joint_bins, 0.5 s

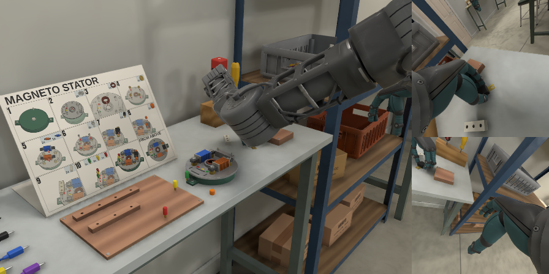R joints 82 30 -107 131 35 -89 107, 384 -30 109, 0 0 -100, 100 0 0, 86, tips 15 -4 125, 24 97 125, 6 98 125, -10 40 66. L joints 39 39 -36 68 87 -80 -80, 565 297 17, 0 0 -100, -7 100 0, 22, tips 15 -28 125, 24 -65 126, 6 -64 126, -10 -40 66. Torso joints 407. Base. Camera -473 733 529, 88 -25 -41, -27 -96 1

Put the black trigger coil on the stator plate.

128 128 128 128 128 128 128 229 128 128 128 128 128 128 128 128 128 128 128 128 128 128 128 128 128 128 128 13 129 119 125 128 131 127 128 130 127 128 128 126 128 128 128 128
